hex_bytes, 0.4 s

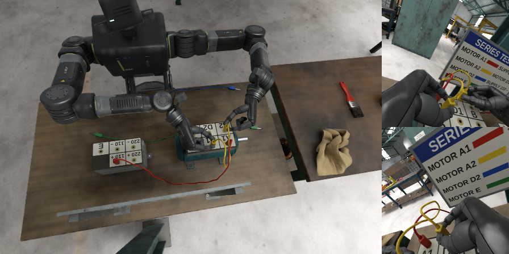R 113 641 186, 91 42 -8, -9 1 -100, 3, tips 16 33 124, 16 58 126, 7 44 63, -10 43 56, -22 42 51. L 177 637 248, -83 38 -41, -40 10 91, 4, tips 15 -32 124, 16 -57 126, 7 -45 63, -11 -43 56, -22 -42 51. Base. Camera 1647, 6 93 36, 100 -6 0

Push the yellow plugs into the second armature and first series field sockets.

800800800800800800FFF8008008008008008008008008008008008008008008007C78067FF7FC79B80BFFF800800800800800800800800800800800800800800800800800800
